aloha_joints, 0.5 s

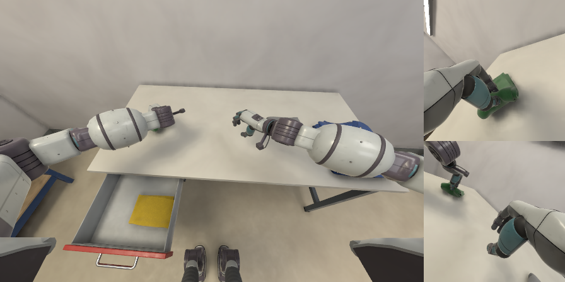R joints 59 63 -69 125 18 -37 52, 615 -142 942, 32 20 -93, 79 48 38, 41, tips 21 27 153, 30 89 154, 6 88 155. L joints 71 49 -80 104 10 -90 103, 738 308 871, 23 19 -95, -71 -64 -30, 5, tips 21 -43 154, 29 -68 156, 6 -68 154. Torso joints 525. Base. Head 0 55. Camera 154 0 1488, 57 0 -82, 0 -100 0
[1.240, 0.849, -1.391, 1.818, 0.172, -1.567, 1.803, 0.04, 0.021, -0.043, 0.154, 0.029, -0.068, 0.156, 0.006, -0.068, 0.154, 1.037, 1.101, -1.197, 2.190, 0.320, -0.638, 0.915, 0.34, 0.021, 0.027, 0.153, 0.030, 0.089, 0.154, 0.006, 0.088, 0.155, 0.525, 0.000, 0.000, 0.000, 0.001, 0.959]

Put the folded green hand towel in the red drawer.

[1.244, 0.891, -1.407, 1.888, 0.085, -1.569, 1.784, 0.00, 0.026, -0.081, 0.137, 0.029, -0.041, 0.143, 0.007, -0.056, 0.148, 1.037, 1.101, -1.197, 2.189, 0.321, -0.637, 0.915, 0.34, 0.021, 0.028, 0.153, 0.030, 0.089, 0.154, 0.006, 0.089, 0.154, 0.524, 0.000, 0.000, 0.000, 0.001, 0.958]
